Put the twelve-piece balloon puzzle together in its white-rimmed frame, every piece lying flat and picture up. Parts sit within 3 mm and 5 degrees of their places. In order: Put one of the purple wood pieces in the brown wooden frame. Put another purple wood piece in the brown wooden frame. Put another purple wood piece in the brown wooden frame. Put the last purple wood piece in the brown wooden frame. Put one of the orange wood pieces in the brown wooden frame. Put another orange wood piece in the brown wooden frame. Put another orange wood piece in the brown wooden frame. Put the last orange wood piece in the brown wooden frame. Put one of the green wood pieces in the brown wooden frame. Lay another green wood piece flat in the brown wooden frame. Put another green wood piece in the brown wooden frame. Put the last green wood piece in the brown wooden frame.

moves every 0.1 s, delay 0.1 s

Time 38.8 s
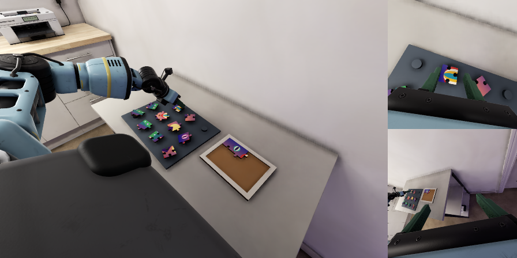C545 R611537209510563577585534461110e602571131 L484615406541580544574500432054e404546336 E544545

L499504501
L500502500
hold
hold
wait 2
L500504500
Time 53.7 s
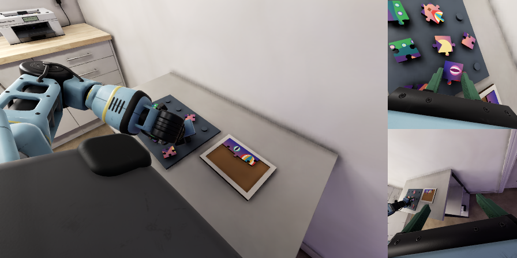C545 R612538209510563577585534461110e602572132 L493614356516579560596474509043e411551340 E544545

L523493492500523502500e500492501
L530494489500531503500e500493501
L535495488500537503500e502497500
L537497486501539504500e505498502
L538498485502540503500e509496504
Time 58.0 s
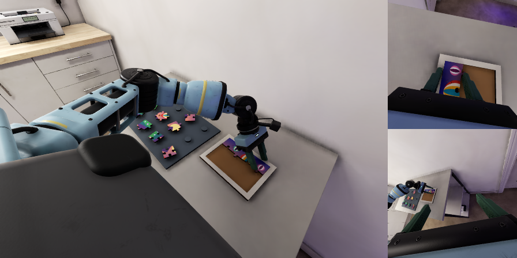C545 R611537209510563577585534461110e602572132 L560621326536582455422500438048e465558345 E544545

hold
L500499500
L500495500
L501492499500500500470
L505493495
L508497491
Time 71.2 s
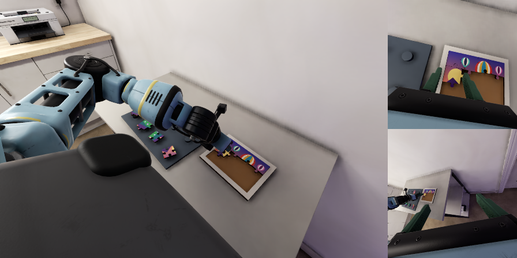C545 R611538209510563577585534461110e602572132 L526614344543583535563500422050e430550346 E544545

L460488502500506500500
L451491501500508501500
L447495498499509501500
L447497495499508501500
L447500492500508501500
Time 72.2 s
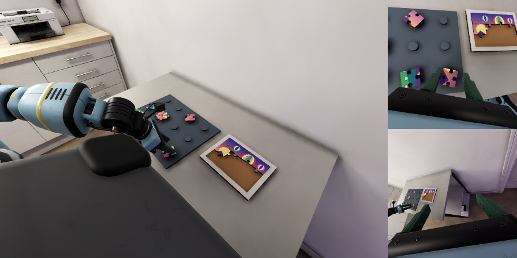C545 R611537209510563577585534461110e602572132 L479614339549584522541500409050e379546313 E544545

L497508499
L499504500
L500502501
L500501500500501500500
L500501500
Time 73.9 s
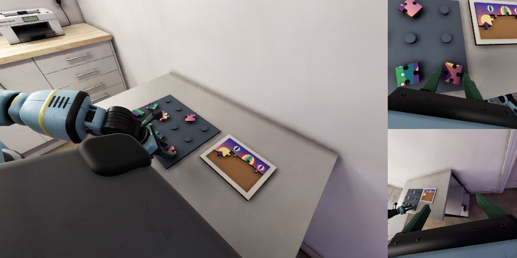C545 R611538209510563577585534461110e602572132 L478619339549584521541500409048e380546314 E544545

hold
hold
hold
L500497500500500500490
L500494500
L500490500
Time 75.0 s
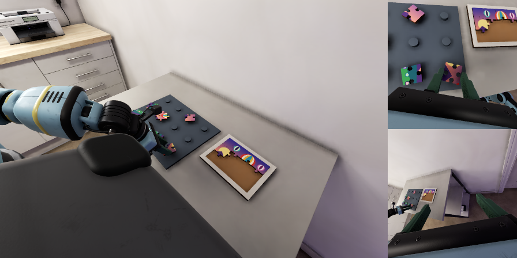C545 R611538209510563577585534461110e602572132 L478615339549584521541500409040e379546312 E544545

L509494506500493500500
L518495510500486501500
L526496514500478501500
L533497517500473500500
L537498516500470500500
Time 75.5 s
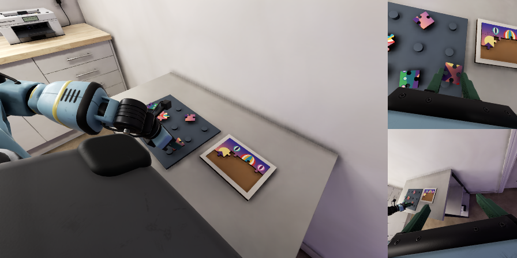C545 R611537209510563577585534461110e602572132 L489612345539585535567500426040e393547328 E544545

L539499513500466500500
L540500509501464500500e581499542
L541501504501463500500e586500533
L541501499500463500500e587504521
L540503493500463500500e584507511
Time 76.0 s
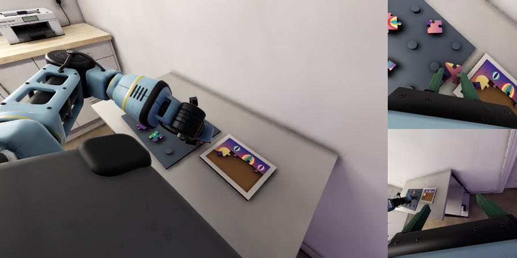C545 R611537209510563577585534460110e602571132 L511612349509585552599500483040e436548347 E544545

L539503489500463500500e580509501
L538505483500463500500e575513493
L538505478500464500500e571511486
L533507476500468500500e562503483
L529506477500473499500e551494482
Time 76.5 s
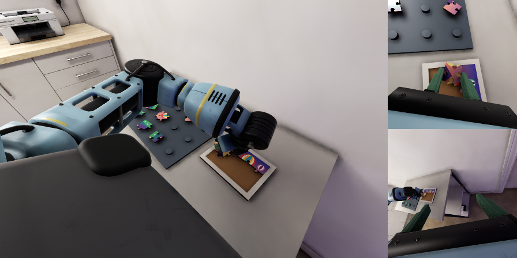C545 R611538209510563577585534461110e602572132 L533615338471584545585500553040e476552342 E544545

L520508482500481499500e536495485
L512507489500488500500e521497490
L504507495e511498495
L502504499500499499500e504495499
L500502500e501496500
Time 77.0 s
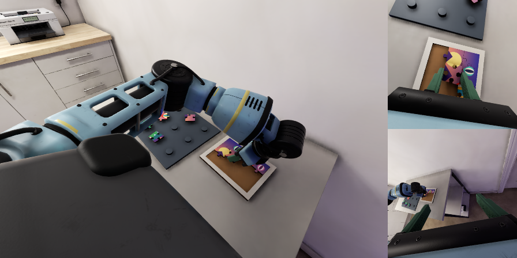C545 R611537209510563577585534461110e602572132 L537618334465584541576500566040e487550337 E544545

hold
hold
hold
hold
L500502501
L499504501
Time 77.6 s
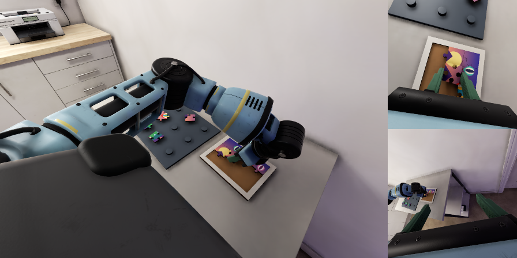C545 R611538209510563577585534461110e602572132 L538619334465585541576500565040e487550338 E544545

L499504500
L500503500
L500503500
L500504500
hold
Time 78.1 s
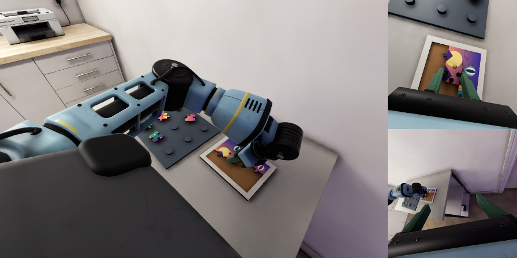C545 R611538209510563577585534461110e602572132 L537621334465585541576500565040e487551338 E544545

hold
hold
L500500500500500500510
L500500500500500500505
hold
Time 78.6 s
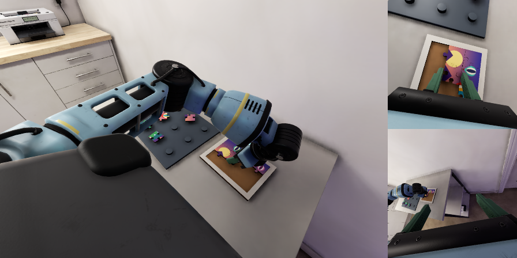C545 R611538209510563577585534461110e602572132 L537621334465585541576499565046e487551337 E544545

hold
L500498500
L500494500
L498493502500500500473
L494496507
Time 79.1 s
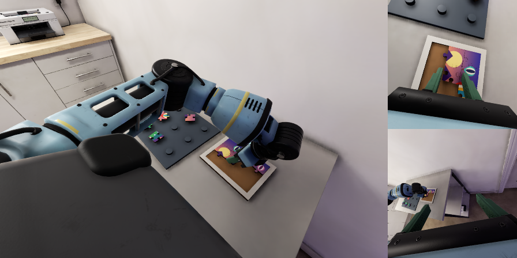C545 R611538209510563577585534461110e602572132 L537619335465585541576499565031e486550338 E544545

L494500508
L497504504
L499506500
L500506499
L500504500
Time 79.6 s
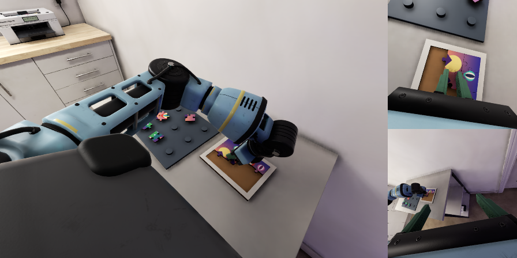C545 R611538209510563577585534461110e602572132 L535621336465585541576500565018e485551339 E544545

L500502500
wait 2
L502494498500500500536
L504487497
L503488497
hold
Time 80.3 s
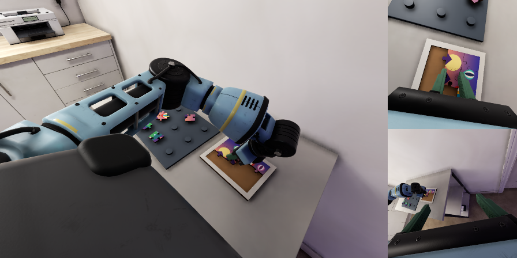C545 R611538209510563577585534461110e602572132 L536618336465584541576499565042e485549338 E544545

hold
hold
hold
hold
L498496502500502500500
L494492505500505500500
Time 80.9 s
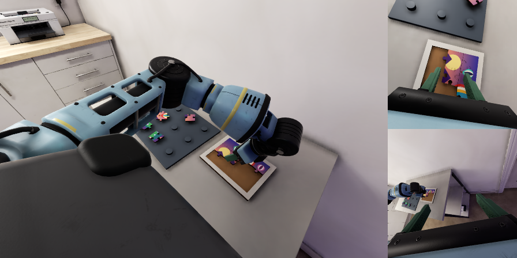C545 R611538209510563577585534461110e602572132 L536617336466584541576500564054e485549339 E544545

L486490512500513500500
L477490519500521500500
L469490526501528500500
L465492530501533500500e440482515
L462494531501535501500
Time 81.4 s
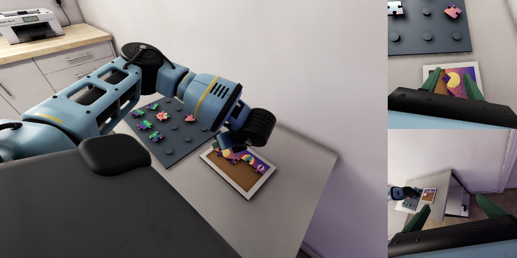C545 R611538209510563577585534461110e602572132 L523612347486584552596499527054e463541346 E544545

L462495530501535500500
L462496530501536500500
L462497530501536500500
L464498527501533500500
L466499526501532500500
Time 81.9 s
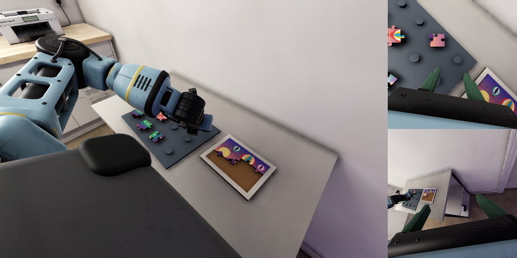C545 R611537209510563577585534461110e602572132 L501610364524583550590500456054e418541343 E544545

L469500523501529500500
L472500520500525500500
L475500519500524500500
L476500519501523499500
L477501517501521499500
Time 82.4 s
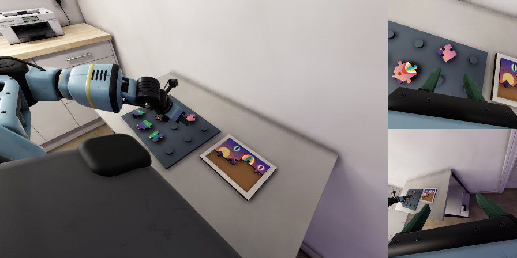C545 R611537209510563577585534461110e602572132 L488610375544583535564499423054e393546328 E544545

L477501516500521500500
L478501516500521500500
L478502516501521500500
L477503516501521500500
L477503516500521500500
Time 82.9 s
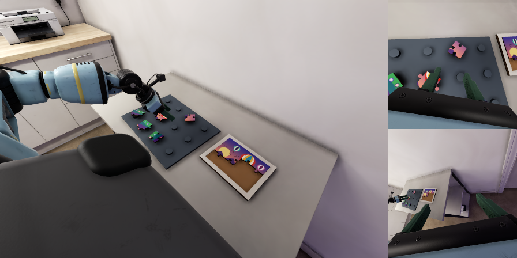C545 R611537209510563577585534461110e602572132 L475611384554582517530499405054e389547325 E544545

L476505516500522499500
L475508517500523499500
L481509513501519499500
L490508508501512499500
L495507503500505500500
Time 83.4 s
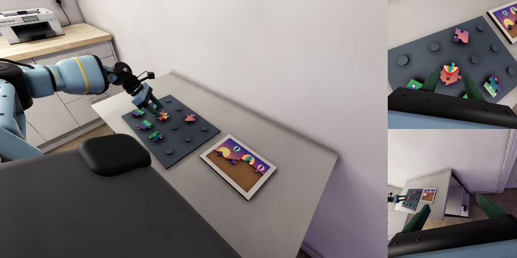C545 R611537209510563577585534461110e602572132 L465615391558581497495500400054e394546329 E544545

L498504501
L499503500
hold
hold
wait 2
L501504500
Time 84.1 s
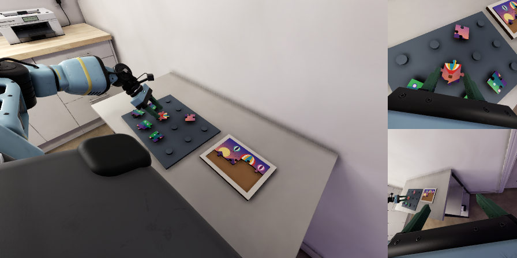C545 R611537209510563577585534461110e602572132 L464616392558581497495499400054e395546330 E544545

L501507501
L500508501
L500506501
hold
hold
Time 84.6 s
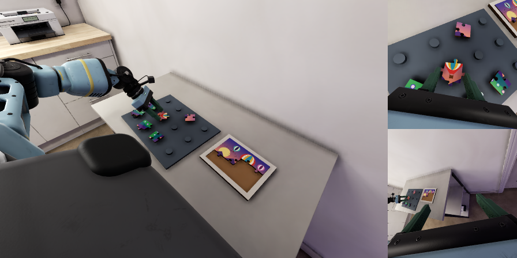C545 R611537209510563577585534461110e602572132 L464619392558581497495499400054e396547331 E544545

L500500500500500500484
hold
hold
hold
hold
L500497500
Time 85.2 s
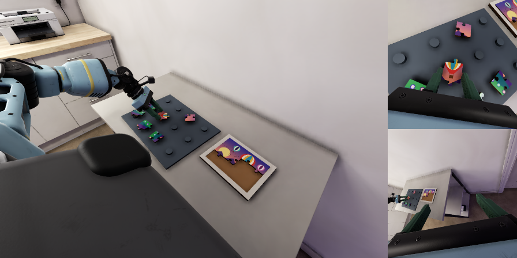C545 R611537209510563577585534461110e602572132 L464619392558581497495499400045e396547331 E544545

L500494500500500500490
L500490500
L500489500
L500492500
hold
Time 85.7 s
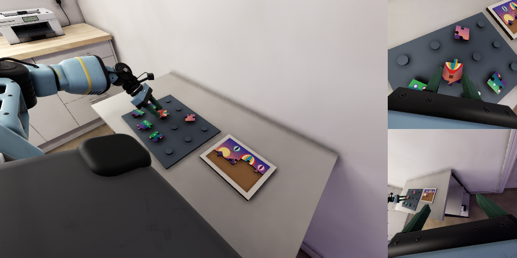C545 R611537209510563577585534461110e602572132 L464615392558581497495500400044e395546330 E544545

hold
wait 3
L503496497
L508492493500498500500
L518490486500495500500
L528491478500493500500
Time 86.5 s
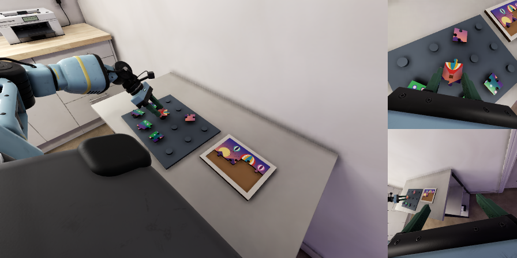C545 R611537209510563577585534461110e602572132 L467612390558581498497499400044e393546328 E544545

L538493469500490500500
L545494463500489500500
L547497462500488500500
L547498462500487500500
L545500463499488500500
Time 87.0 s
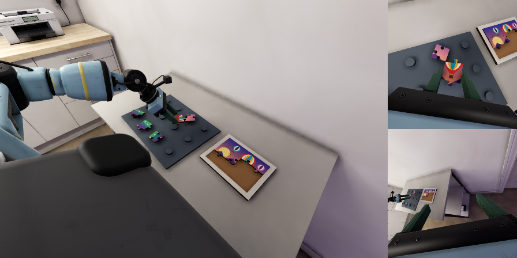C545 R611537209510563577585534461110e602572132 L489610371557582510517500401044e393546329 E544545

L543500465499489499500e522495518
L542501466500488500500e527495520
L543501466500488500500e534501522
L544504464500488500500
L546504462500487500500
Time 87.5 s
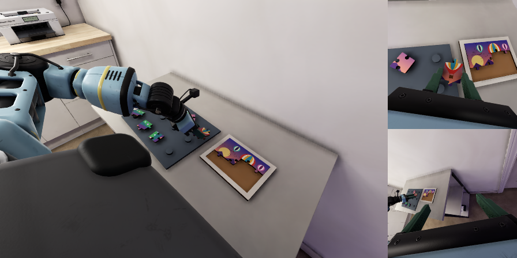C545 R612538209510563577585534461110e602572132 L513611351553582521538500407044e411546340 E544545

L548505461500487500500
L548506461500487499500e573510518
L544508463500488499500e572510511
L537510469500489500500e564512504
L527510477499492500500e548512499
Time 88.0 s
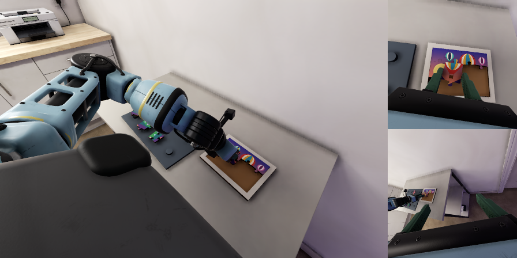C545 R612538209510563577585534461110e602572132 L537614330547582533558500418044e448552348 E544545

L516510486499496500500
L507508494500498500500
L502505498
L500504500
hold
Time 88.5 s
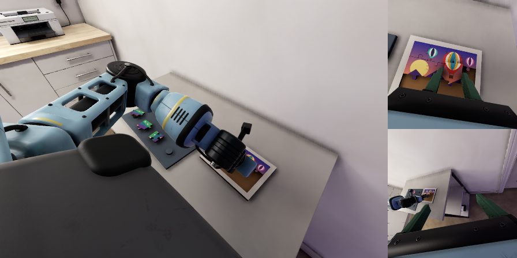C545 R611537209510563577585534461110e602572132 L544618325545582536563500422044e456555347 E544545

L500501500
hold
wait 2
L500503500
L500505500
L500505500
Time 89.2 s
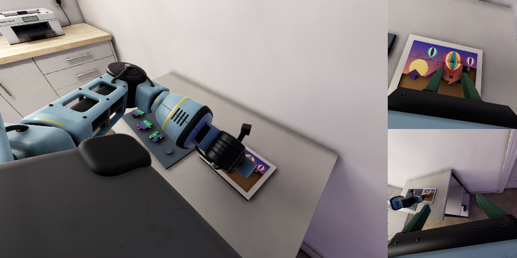C545 R611537209510563577585534461110e602572132 L544619325545582536563500422044e456556347 E544545

L500503500
L500503500
L500503500
L500503500
hold
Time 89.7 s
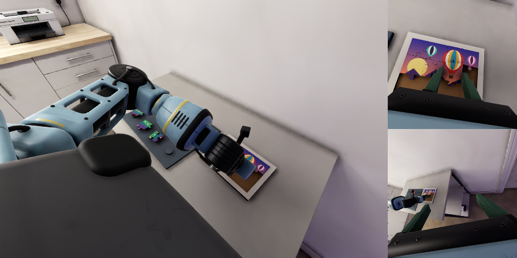C545 R611537209510563577585534461110e602572132 L544621325545582536563500422044e456557346 E544545

hold
L499500500500500500510
L499500500500500500505
hold
L500497500
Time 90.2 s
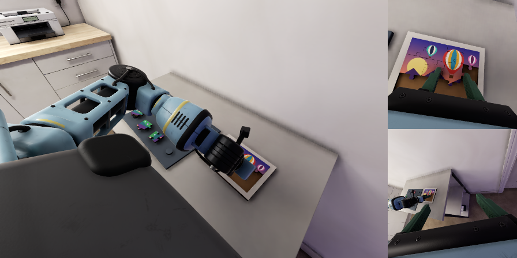C545 R611537209510563577585534461110e602572132 L544621325545582536563500422049e456557347 E544545

L501493501500500500469
L506494505
L509498508
L507501506
L503504502
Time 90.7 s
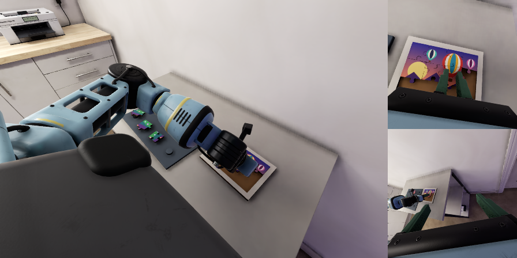C545 R611537209510563577585534461110e602572132 L546619327545582536563500422018e457556347 E544545

L500506500
L499506500e501500500
L500504500
hold
hold
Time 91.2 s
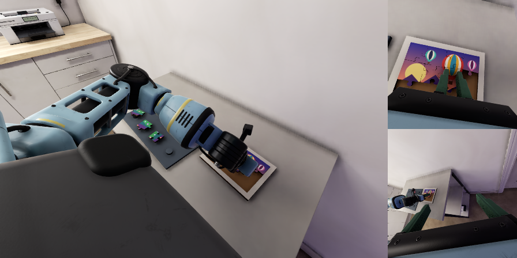C545 R611537209510563577585534461110e602572132 L546621327545581536563500422018e458556347 E544545

L498494498500500500536
L496487497
L497489498
L499496499
hold
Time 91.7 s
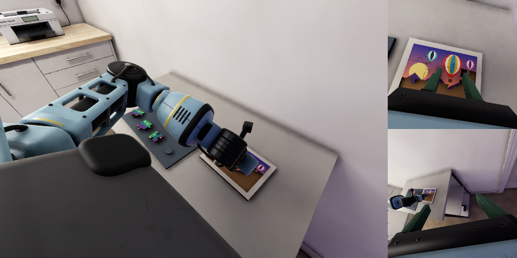C545 R611537209510563577585534461110e602572132 L545617326545582536563500422054e456555347 E544545

hold
hold
hold
L498496502500501500500
L495491506500502500500
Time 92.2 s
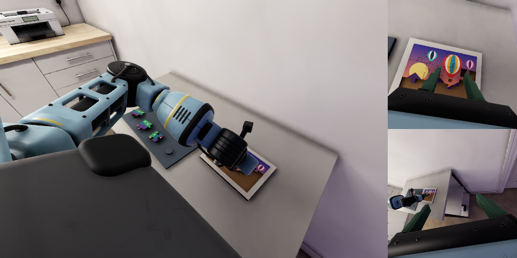C545 R611537209510563577585534461110e602572132 L544616327545581536562500422054e456554347 E544545

L489488515500504500500
L481488524500507500500e462486502
L474490533500511500500e450485499
L469492539500513500500e442486495
L466494542500513499500e443490490
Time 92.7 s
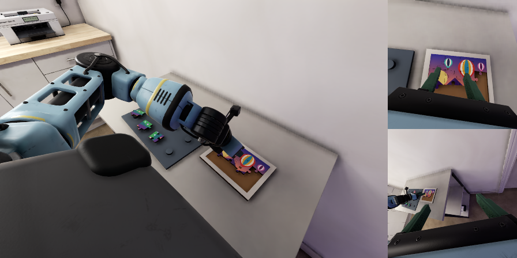C545 R612538209510563577585534461110e602572132 L534612341550582529549500413054e434548347 E544545

L466495543500513499500e447493487
L467497543500514500500e457494487
L467498542500514500500e465495487
L468498540500513500500
L469499540501513499500
